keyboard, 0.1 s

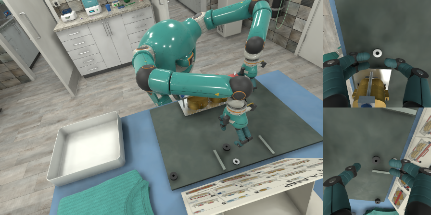R 166 589 398, 1 100 -1, 44 -1 -90, 63, tips 0 -47 145, 12 32 133, -12 34 136. L 325 638 716, -1 100 1, 23 2 -97, 30, tips 0 24 130, 12 -23 131, -12 -23 131. Base. Camera 686, -13 70 71, 98 18 0

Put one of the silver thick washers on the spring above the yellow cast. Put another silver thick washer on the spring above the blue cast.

R> f3 s5 q2 x17 thumb 0 3 -4 index 0 -3 0 middle 0 -3 0 L> x1
